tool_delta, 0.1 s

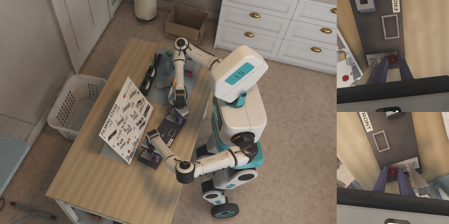R 88 1746 1116, 0 100 0, -58 0 81, 28. L -55 1746 852, 0 100 0, 89 0 -45, 29. Base. Camera 1780, 1 83 56, 100 -2 0

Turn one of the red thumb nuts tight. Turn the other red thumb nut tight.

R500500500500500554472 L501500500500500555471 B500500500
